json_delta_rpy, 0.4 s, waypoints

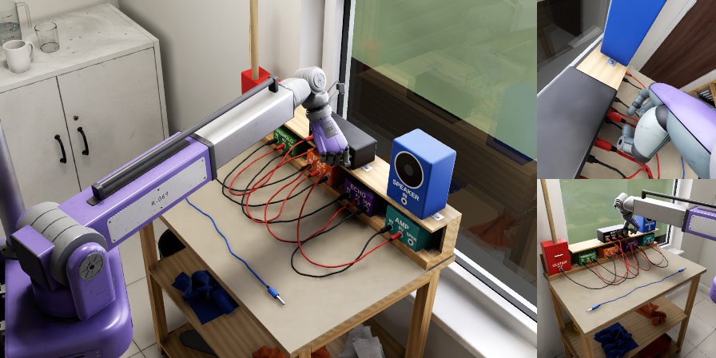R 731 324 1005, 10 23 -97, 22 -96 -20, 0, tips 14 34 104, 18 65 104, 7 33 73, -8 29 66, -18 31 59. Base. Camera 151 -1017 2053, 23 76 -61, 96 -29 0

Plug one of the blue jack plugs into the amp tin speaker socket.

{"arm": {"position": {"x": -97.0, "y": -69.0, "z": 1.3}, "rotation": {"roll": -2.9, "pitch": 1.3, "yaw": -20.1}, "grip": 0.07, "thumb": {"thumb_x": 2.8, "thumb_y": -4.4, "thumb_z": 0.6}, "index": {"index_x": -0.1, "index_y": 0.2, "index_z": 0.1}, "middle": {"middle_x": -0.7, "middle_y": 3.7, "middle_z": 12.3}, "ring": {"ring_x": -1.0, "ring_y": 2.2, "ring_z": 8.0}, "little": {"little_x": -0.4, "little_y": 1.6, "little_z": 8.6}}}
